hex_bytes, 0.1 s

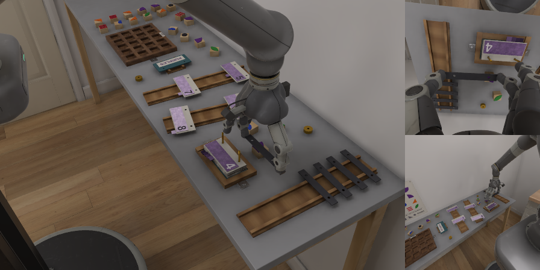R 93 623 665, 0 100 1, -49 -1 87, 114, tips 0 -72 176, 30 99 173, 0 66 178, -30 101 174. Camera 723, -4 66 75, 100 7 0

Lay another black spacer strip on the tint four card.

85E9068167FB7EC8135988008008008007E68178008008008007D6811
